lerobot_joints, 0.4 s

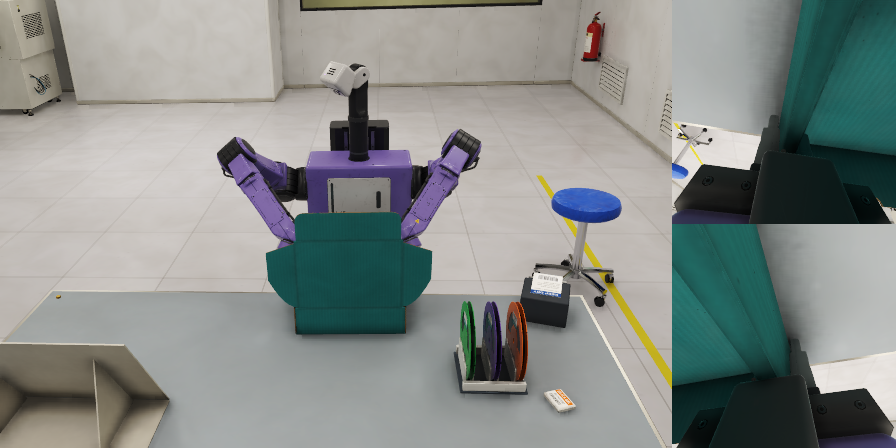R joints 133 22 34 98 -12 -83 62, 452 -160 822, -30 1 -95, -2 -100 0, 18. L joints 134 11 32 92 -1 -83 57, 462 118 835, -31 0 -95, -1 -100 0, 15. Torso joints 604. Base. Camera 1929 35 1744, -90 -6 -42, -5 100 -3
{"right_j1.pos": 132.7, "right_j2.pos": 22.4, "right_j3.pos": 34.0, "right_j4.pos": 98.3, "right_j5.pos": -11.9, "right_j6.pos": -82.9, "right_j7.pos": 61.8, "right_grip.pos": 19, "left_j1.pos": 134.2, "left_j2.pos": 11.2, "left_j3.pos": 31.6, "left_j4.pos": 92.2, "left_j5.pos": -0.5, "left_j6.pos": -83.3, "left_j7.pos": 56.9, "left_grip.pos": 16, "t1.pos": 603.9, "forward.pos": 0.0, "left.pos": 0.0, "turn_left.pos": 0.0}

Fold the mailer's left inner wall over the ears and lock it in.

{"right_j1.pos": 131.2, "right_j2.pos": 21.9, "right_j3.pos": 34.0, "right_j4.pos": 96.6, "right_j5.pos": -10.4, "right_j6.pos": -84.3, "right_j7.pos": 61.7, "right_grip.pos": 18, "left_j1.pos": 130.8, "left_j2.pos": 10.6, "left_j3.pos": 31.3, "left_j4.pos": 91.8, "left_j5.pos": -2.7, "left_j6.pos": -81.2, "left_j7.pos": 55.7, "left_grip.pos": 10, "t1.pos": 602.0, "forward.pos": -0.1, "left.pos": 0.0, "turn_left.pos": 0.0}
